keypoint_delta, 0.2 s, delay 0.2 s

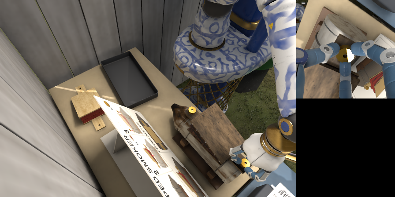R 275 564 150, 0 100 -1, -79 0 -62, 19, tips 0 -18 145, 15 8 145, -15 9 145. Base. Camera 719, -1 83 55, 100 1 0

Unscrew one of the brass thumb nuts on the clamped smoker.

R499498500469500501533500500t500517491i478488486m522488486 B500500500
